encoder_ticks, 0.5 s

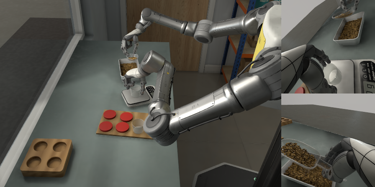R joints 46 36 -12 61 78 -75 -14, 762 -307 98, -21 44 -87, 88 47 3, 15, tips 16 35 134, 26 66 135, 7 66 135, -11 47 60. L joints 48 20 -62 102 18 -84 65, 625 -43 65, 0 0 -100, -97 23 0, 65, tips 12 -10 134, 26 -92 135, 7 -91 135, -11 -44 70. Torso joints 726. Base. Camera 210 950 863, 29 -74 -61, -93 -36 0
2571,2458,1911,2740,2938,1191,1892,15,16,35,134,26,66,135,7,66,135,-11,47,60,2589,2274,1339,3205,2253,1098,2787,65,12,-10,134,26,-92,135,7,-91,135,-11,-44,70,726,0,0,2048

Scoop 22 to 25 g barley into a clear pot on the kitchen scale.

2561,2489,1869,2831,2830,1230,1914,0,16,59,125,24,54,130,6,56,130,-11,46,61,2594,2321,1382,3321,2293,1015,2781,65,12,-10,134,25,-92,135,7,-91,135,-11,-44,71,725,0,0,2048
